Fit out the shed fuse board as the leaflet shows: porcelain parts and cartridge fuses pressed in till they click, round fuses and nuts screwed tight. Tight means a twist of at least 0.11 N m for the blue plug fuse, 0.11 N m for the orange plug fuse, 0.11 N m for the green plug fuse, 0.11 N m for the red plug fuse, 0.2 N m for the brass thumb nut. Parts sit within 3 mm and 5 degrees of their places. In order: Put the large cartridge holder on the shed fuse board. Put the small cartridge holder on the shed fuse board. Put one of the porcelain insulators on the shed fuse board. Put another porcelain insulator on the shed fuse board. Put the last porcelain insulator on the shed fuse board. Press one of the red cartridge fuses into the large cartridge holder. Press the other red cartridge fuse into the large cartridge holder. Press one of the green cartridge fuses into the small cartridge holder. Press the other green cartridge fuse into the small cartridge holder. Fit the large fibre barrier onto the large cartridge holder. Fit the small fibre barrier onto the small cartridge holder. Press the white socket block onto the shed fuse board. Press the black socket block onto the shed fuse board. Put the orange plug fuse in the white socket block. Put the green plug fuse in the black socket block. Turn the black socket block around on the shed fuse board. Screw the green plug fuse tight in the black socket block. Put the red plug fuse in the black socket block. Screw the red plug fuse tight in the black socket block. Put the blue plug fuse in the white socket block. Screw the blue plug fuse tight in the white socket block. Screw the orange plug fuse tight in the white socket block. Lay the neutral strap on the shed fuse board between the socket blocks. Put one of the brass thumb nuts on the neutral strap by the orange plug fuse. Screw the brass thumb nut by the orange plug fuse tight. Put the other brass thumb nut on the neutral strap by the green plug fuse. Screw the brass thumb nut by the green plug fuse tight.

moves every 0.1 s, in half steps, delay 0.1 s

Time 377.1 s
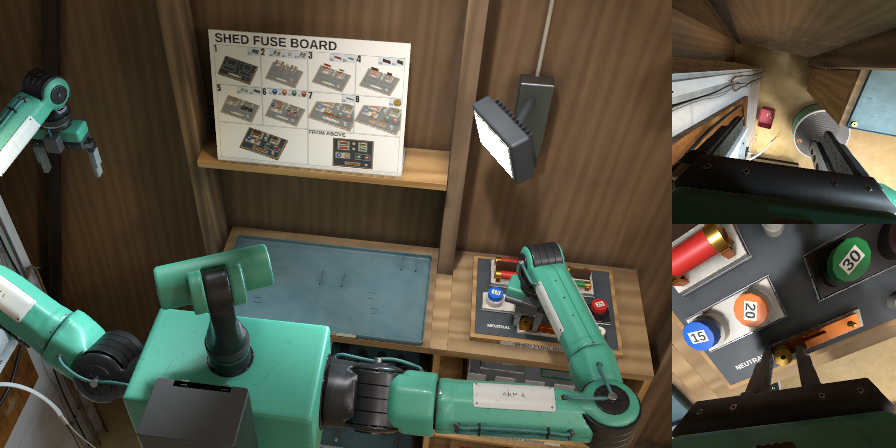C544 R604837515500600501592501461031e613782421 L350764566501600500599499486110e309745491

hold
R499500499500500500469
hold
hold
hold
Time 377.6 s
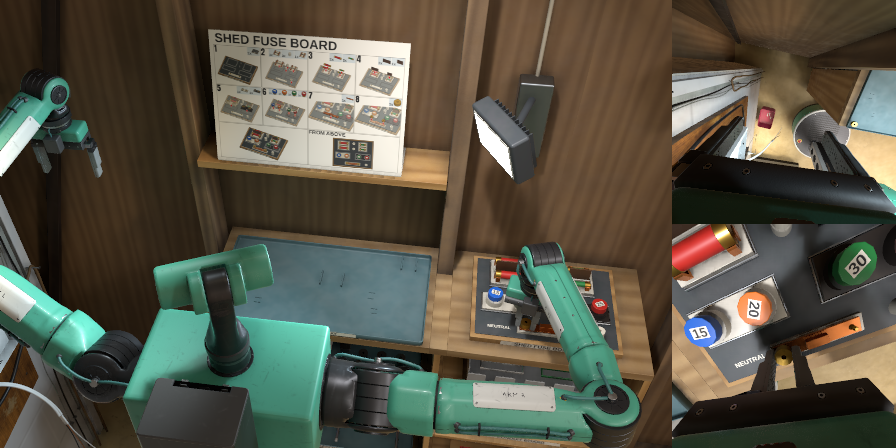C544 R604837515500600502593501463022e613782421 L350764566501600500599499486110e309745491

R501498499500508500500
R501500499500550500500
R501500499500594500500
R501500499501618501500
R501500499501622501500
